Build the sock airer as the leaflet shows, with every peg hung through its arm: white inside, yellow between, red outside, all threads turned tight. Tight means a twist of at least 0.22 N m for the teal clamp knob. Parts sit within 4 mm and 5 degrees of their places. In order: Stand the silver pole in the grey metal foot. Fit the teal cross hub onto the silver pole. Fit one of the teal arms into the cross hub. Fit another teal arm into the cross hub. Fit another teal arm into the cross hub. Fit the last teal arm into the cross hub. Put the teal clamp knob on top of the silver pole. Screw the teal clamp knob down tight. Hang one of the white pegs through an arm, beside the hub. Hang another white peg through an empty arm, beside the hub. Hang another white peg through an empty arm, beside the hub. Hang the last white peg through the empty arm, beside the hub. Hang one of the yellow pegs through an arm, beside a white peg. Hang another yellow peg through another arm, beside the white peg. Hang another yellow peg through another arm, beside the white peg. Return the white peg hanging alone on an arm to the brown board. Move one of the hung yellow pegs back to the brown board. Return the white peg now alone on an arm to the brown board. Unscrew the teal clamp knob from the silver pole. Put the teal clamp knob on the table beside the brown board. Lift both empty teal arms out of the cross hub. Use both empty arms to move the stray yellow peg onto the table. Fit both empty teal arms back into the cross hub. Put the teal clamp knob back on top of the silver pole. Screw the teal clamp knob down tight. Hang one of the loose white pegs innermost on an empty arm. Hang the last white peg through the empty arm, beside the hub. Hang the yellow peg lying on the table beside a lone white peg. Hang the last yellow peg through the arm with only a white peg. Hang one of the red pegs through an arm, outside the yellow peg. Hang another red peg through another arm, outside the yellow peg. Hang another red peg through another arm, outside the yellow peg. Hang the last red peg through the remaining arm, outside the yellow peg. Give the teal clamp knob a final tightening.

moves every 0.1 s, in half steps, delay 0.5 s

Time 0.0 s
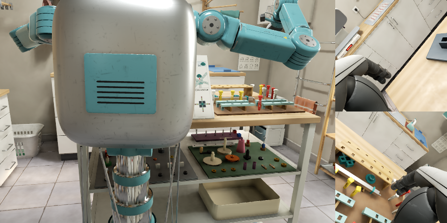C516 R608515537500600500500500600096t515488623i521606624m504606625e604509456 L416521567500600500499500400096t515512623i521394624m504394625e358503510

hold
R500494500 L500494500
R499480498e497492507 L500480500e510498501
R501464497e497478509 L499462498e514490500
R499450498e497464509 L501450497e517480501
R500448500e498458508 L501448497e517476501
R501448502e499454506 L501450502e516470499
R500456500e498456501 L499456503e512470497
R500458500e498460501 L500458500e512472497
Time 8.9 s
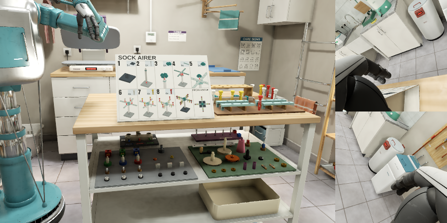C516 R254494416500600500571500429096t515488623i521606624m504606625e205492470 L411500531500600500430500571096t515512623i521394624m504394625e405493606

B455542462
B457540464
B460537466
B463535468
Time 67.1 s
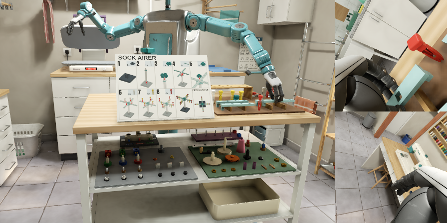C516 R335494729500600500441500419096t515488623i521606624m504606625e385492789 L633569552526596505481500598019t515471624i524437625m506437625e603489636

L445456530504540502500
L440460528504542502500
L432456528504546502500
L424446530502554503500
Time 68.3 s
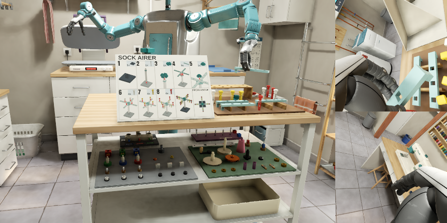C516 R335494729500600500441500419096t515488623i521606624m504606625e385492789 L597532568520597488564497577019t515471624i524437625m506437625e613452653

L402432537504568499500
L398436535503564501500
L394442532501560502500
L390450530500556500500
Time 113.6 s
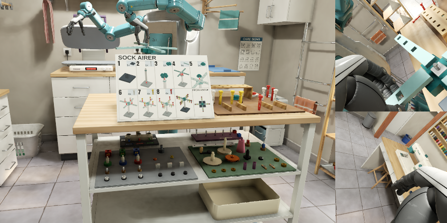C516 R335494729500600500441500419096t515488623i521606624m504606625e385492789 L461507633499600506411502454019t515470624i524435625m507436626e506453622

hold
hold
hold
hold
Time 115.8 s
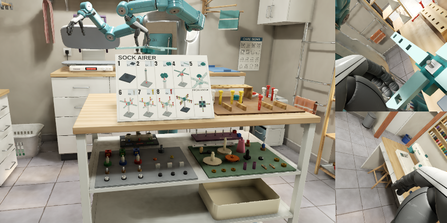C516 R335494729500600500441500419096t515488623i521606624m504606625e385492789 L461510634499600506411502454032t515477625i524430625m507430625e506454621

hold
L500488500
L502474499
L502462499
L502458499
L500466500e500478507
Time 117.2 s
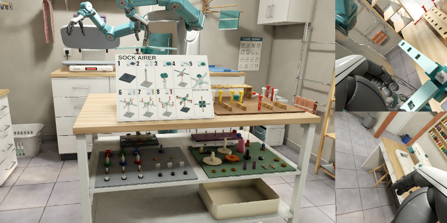C516 R335494729500600500441500419096t515488623i521606624m504606625e385492789 L461500634499600506411502454032t515477625i524430625m507430625e506448623

Lt500521502i497477502m498519479
Lt500528500i495471499m499525460
Lt500528497i495476496m501517458
Li494487496m501506474
Li496495498m501502490
Lm500501495
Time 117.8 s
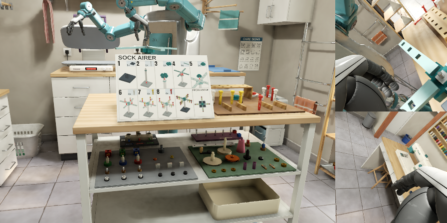C516 R335494729500600500441500419096t515488623i521606624m504606625e385492789 L461500634499600506411502454034t515478625i524427626m506432624e506448623

hold
Lm500500497
hold
L509498496500496500500t500490501i499505501
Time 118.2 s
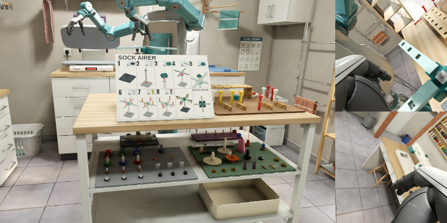C516 R335494729500600500441500419096t515488623i521606624m504606625e385492789 L461500634499600506411502454067t515509624i518398625m506456580e506448623

L525496491500492500500t500485501i499511501
L545492482501484502500t500485501i500511501
L569490473501476502500t500488500i500512500e585486465
L592488465502464503500t500487500i500513500e613484460
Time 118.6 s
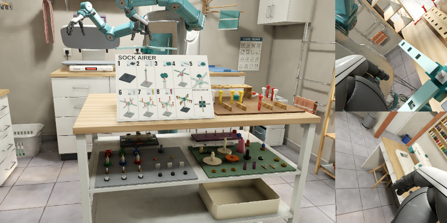C516 R335494729500600500441500419096t515488623i521606624m504606625e385492789 L461500634499600506411502454071t515512623i516395624m506457575e506448623

L609488461502454503500t500486500i500513500e639490463
L614494458501446504500t500489500i500513500e649502470
L612502459501438504500t500497500i500503500m500500499e653512484
L603510463501434504500t501493499i501507499m500500497e646520499
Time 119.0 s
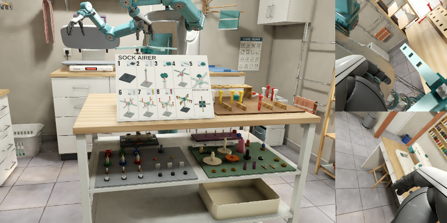C516 R334494729500600500441500419096t515488623i521606624m504606625e385492789 L468499631498600506415501447051t515498624i515406625m506457575e512448620

L589518467501432504500t500499500i500503500m500499500e634530509
L573524473499430503500t500501500i500502500m500500501e620534518
L561528476498430504500t500495500i500508500m500500499e609534526
L554532480498432504500t500498500i500502500m500500501
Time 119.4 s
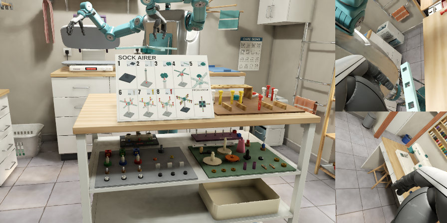C516 R335494729500600500441500419096t515488623i521606624m504606625e385492789 L490498623493600504439499421029t515484624i515422625m506457575e540446612

L550534481495432503500t501492499i501507499m500500498
L550534481495432503500t500502500i500496500m500500501
L548534482495430503500m500500501
L548534482496430501500
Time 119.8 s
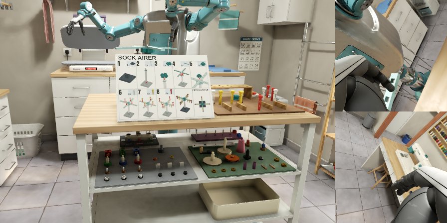C516 R335494729500600500441500419096t515488623i521606624m504606625e385492789 L507502616488599499485497401026t515482624i515425625m506456574e569451614

L547534480496432501500
L547534480494432502500
L547534480493432500500e553564568
L548534482494432499500e543560565
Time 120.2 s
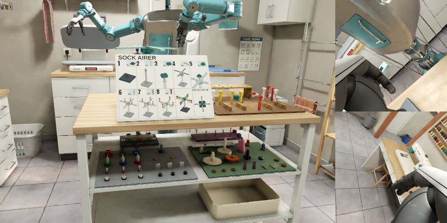C516 R335494729500600500441500419096t515488623i521606624m504606625e385492789 L518509611488599490535494406020t516478624i516428625m506457573e589461622

L545536482494432499500e536554565
L547536480494430499500
L546534479495430496500
L546534479495432496500
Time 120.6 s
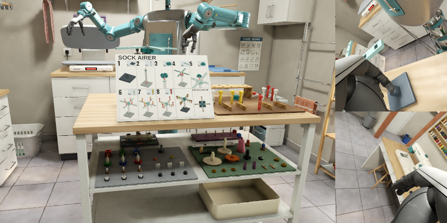C516 R335494729500600500441500419096t515488623i521606624m504606625e385492789 L528516607495598481576492436025t515481624i515425625m506457574e604473634

L546534479495432496500e516524549
L546534479497430495500e510526539
L546534479497430495500
L546536479497432495500
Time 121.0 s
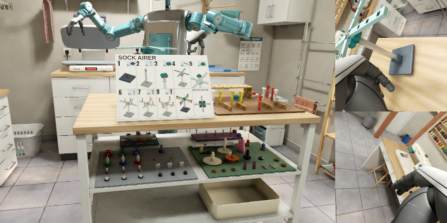C516 R335494729500600500441500419096t515488623i521606624m504606625e385492789 L539524603506597478598489481025t515481624i515425625m506456574e612484648

L548536478497432495500e503506515
L547534476498432494500e499508503
L548534475498430494500e498502494
L547534476500430493500e495498482
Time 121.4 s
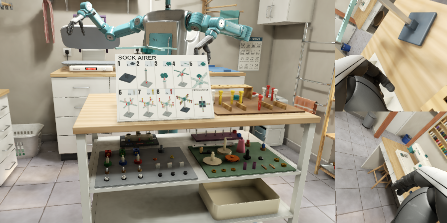C516 R335494729500600500441500419096t515488623i521606624m504606625e385492789 L549531598520596482594486531025t515481624i515425625m506456574e616489658

L548534478501430494500e496476472
L545530477500432493500e493456457
L543530481499432491500e490446449
L538528484501432490500e480456441
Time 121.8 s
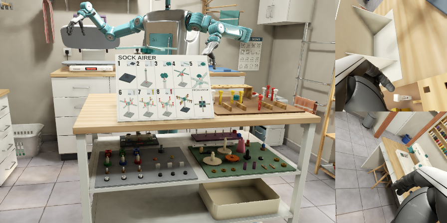C516 R335494729500600500441500419096t515488623i521606624m504606625e385492789 L559538594530595493567484572025t515481624i515425625m506456574e616491661

L534528487501434490500e473464438
L533524488502434489500e468470437
L529522490504434488500
L526520492506434487500
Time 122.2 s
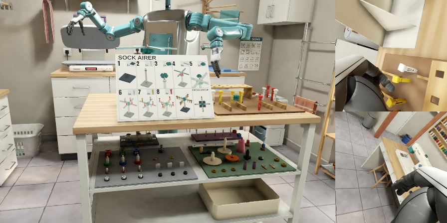C516 R335494729500600500441500419096t515488623i521606624m504606625e385492789 L570545590534593510523481595025t515481624i515425625m506456574e615486655

L526520495507436486500
L525520498510436486500
L524518496511436488500
L524518496512436489500
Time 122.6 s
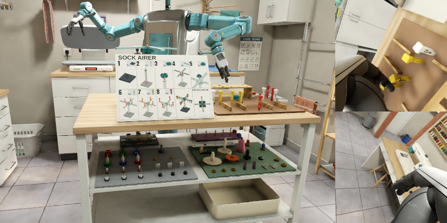C516 R335494729500600500441500419096t515488623i521606624m504606625e385492789 L577551588532591528474480594025t515481624i515425625m506456574e610478643

L527518497513436491500
L528518498516436492500
L528518498516438494500
L526518499514440496500
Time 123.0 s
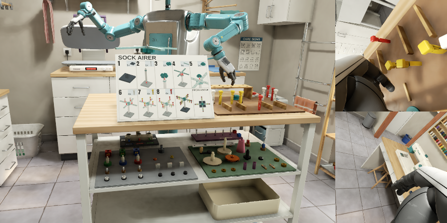C516 R335494729500600500441500419096t515488623i521606624m504606625e385492789 L582555588522585547432479570025t515481624i515425625m506456574e601475631

L526516499513446498500
L521514498512454499500
L518512498510462501500
L514508500507472500500
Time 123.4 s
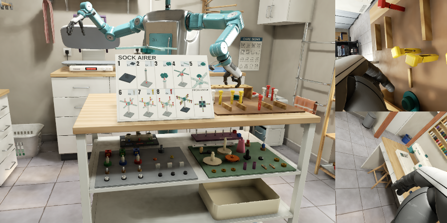C516 R335494729500600500441500419096t515488623i521606624m504606625e385492789 L587559588501579562407479529025t515481624i515425625m506456574e591476622

L510504501504482499500
L504502499502490499500
L502502499500496500500
hold
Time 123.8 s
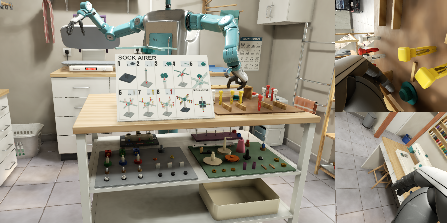C516 R335494729500600500441500419096t515488623i521606624m504606625e385492789 L590562588478572565403479490025t515481624i515425625m506456574e582481617

hold
L507510510
L512520521
L517530529
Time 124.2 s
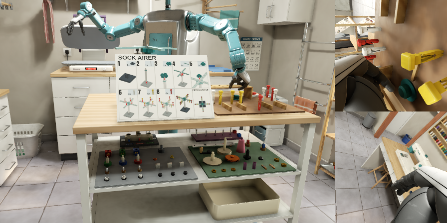C516 R335494729500600500441500419096t515488623i521606624m504606625e385492789 L592563588470570564405479478025t515481624i515425625m506456574e577487615

L518534534
L519536535
L519536535500498500500
L519534535
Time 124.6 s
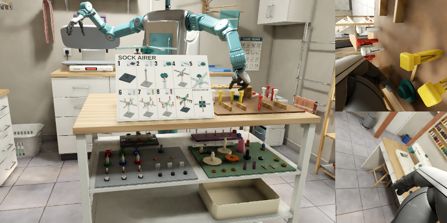C516 R335494729500600500441500419096t515488623i521606624m504606625e385492789 L592564589470571564405479478025t515481624i515425625m506456574e577487615

L517532532
L514524524
L509514518
hold
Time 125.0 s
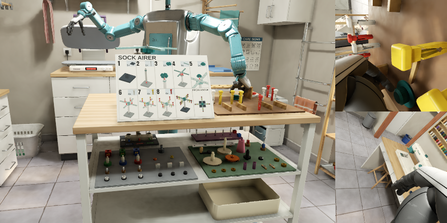C516 R335494729500600500441500419096t515488623i521606624m504606625e385492789 L596571596470570564405479478025t515481624i515425625m506456574e582488618

Li500497501
hold
Lt500497500i500500501
Lt500495500i500502501
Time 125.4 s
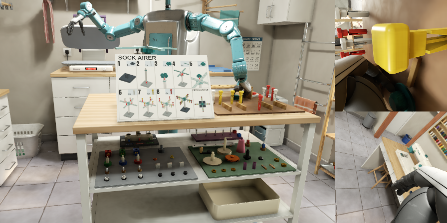C516 R335494729500600500441500419096t515488623i521606624m504606625e385492789 L600577602469570564405479477024t515481624i515427625m506457574e586489620

Li500503500
Lt500496500i500504500
Lt500501500i501505500
L498504501
Li501505500
Lt500498500i501501500
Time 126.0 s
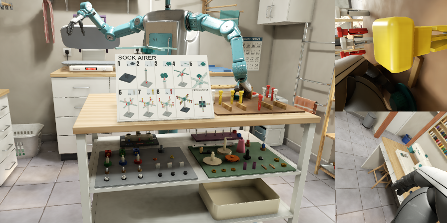C516 R335494729500600500441500419096t515488623i521606624m504606625e385492789 L600577603470571564405480477021t515479624i515429625m506457574e586489621

Lt500493499i501505499m500500499
Lt501487498i502509498m500500497
Lt501486497i502512497
Li502512497m500500497
Lt501487497i502513496m500500497
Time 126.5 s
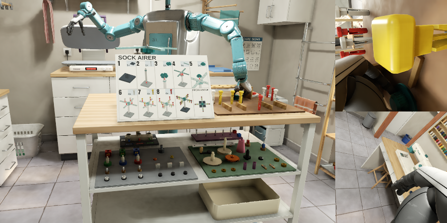C516 R335494729500600500441500419096t515488623i521606624m504606625e385492789 L600577603470571564405480477020t515479624i515433625m506457574e587489621

Li502513497m500500497
Lm500500497
hold
L496496493m500500497
L489486483
L483470468t500489498i502511497m500500497
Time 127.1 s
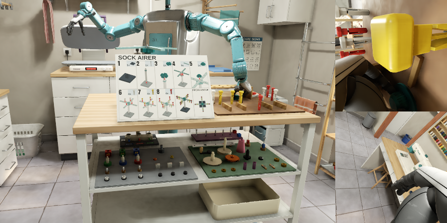C516 R335494729500600500441500419096t515488623i521606624m504606625e385492789 L600577603469570564405480477017t516477624i515434625m506456570e586489621

L477458455t500493499i501507498m500500497
L474450447t500495499i501505498m500499498
L475448445i500505499m500499500
L480450453t501493499i501506499
L491454468t501492499i501508499
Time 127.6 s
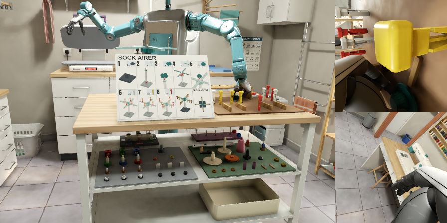C516 R335494729500600500441500419096t515488623i521606624m504606625e385492789 L599576602469570564405480477016t516476624i515433625m507456566e586489621

L498456479t501493499i501507499
L501458490t500494499i500506499
L501450487500514500500
L502436477499536503500e521448503
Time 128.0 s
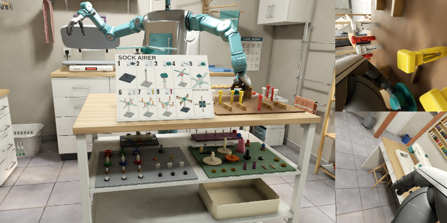C516 R335494729500600500441500419096t515488623i521606624m504606625e385492789 L594566591469571564405479477018t515477624i515433625m507456564e580488617

L499428469498554504500m500500501e526442507
L491432468498564504500e528446513
L480434470497570502500i501507498e533458517
L469434475497570502500i501506498
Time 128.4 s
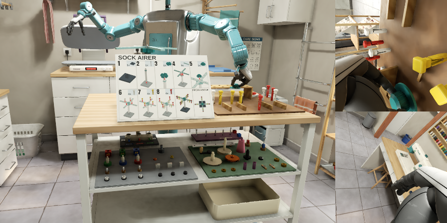C516 R335494729500600500441500419096t515488623i521606624m504606625e385492789 L593557586469571564405479477018t515477624i515433626m507455564e578485615

L458430480495568503500
L444428485494568506500t501493499i502507499
L430424489494568506500t501491498i502509498m500500499
L419422494494566506500t501490498i501510498m500500498
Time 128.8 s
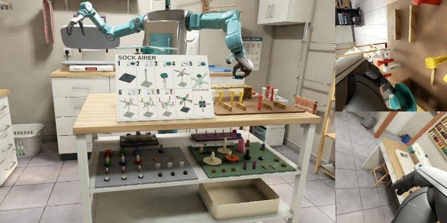C516 R335494729500600500441500419096t515488623i521606624m504606625e385492789 L593543581491571570403477511018t515477624i515433626m507455565e583474617

L411420497493566507500t501489498i501511497
L406418500492566510500t501488498i501513497
L401420504494566509500t501487497
L397424509497566509500e487470494
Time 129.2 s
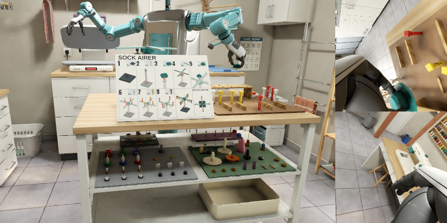C516 R335494729500600500441500419096t515488623i521606624m504606625e385492789 L586528576524574562422476558018t515477624i515433625m507455565e590469622

L392432515498564508500e480462492
L387440522499562506500i502513496
L385452529500558500500
L382464536501554497500
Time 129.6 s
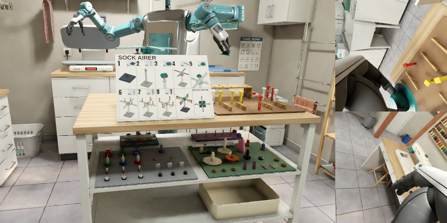C516 R335494729500600500441500419096t515488623i521606624m504606625e385492789 L569511574546579540460478589017t515476624i515433625m507455563e593465623

L381476541499550496500t501490498i502509498
L383486547498548494500t500495499e433458480
L383494552497544492500t498507503i498491504m500501511e425458481
L383496555494542492500t498504503i498495503e416464482
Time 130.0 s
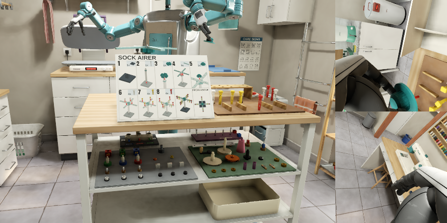C516 R335494729500600500441500419096t515488623i521606624m504606625e385492789 L547497576555583513507480598017t515476624i515434625m507455563e588459622

L394500550494538492500t499502502i499497502e419470487
L438500530498522497500t500496501i500503501
Lt500494500i500504500
L502502499501500502500t500495500i501505500
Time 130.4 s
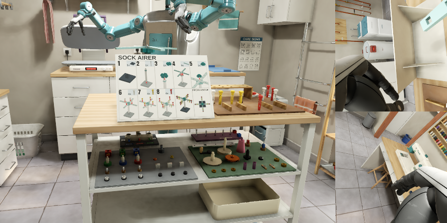C516 R335494729500600500441500419096t515488623i521606624m504606625e385492789 L522491583559580490542480588000t517463622i517447622m507455563e576451617

Lt500495500i501506500
Lt500496500i501505500
Lt500496500
R500504500 L500498500t500496499i500506498
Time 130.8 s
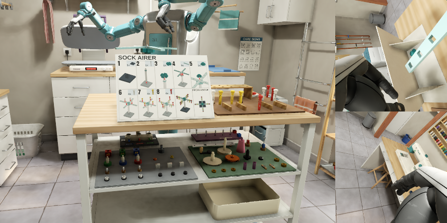C516 R334495729500600500441500419096t515488623i521606624m504606625e385492789 L501490592559576473562480576002t515466624i516442625m507457574e561444614

R502508499e499512496 Lt501491497i502511496m500500498e500504500
R500516500e498522494 Lt500495498i501506498m500500497e500510500
R499524498e496530493 Lm500500497e501516502
R499530498e496534493 L500498500m500500497e499518503
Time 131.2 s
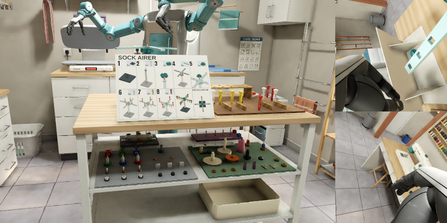C516 R335494729500600500441500419096t515488623i521606624m504606625e385492789 L501490592558577473562480576000t515460625i517447626m507456574e561444614

R500534500e496538493 Lt500496499i500504499m500500497e499522503
R500536500e497542492 Li501504499e498524501
R500540500e497546492 L500498500e498526501
R500540500e496548491 Le497526502
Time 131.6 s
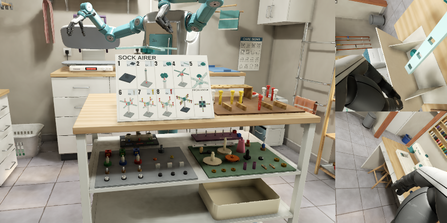C516 R335496729500600500441500419096t515488623i521606624m504606625e385495788 L501490592558577473562480576000t515459624i517449625m507456572e561445614

R500544500e496550491 Le496528501
R500542500e496548491 Le496526501
R500540500e497546492 L500500500t500496498e496526501
R500536500e494544492 Li500503499e496526501
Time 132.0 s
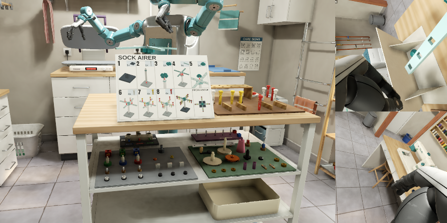C516 R335503729500600500441500419096t515488623i521606624m504606625e384503787 L501490592558577473562480576000t515460624i517448626m507456569e561450614

R500532500e496540493 L500500500e496524501
R500528500e497534492 Lt500497499e496520501
R501522502e498526494 L500500500e497514499
R501516502e499520496 L500502500e497510499
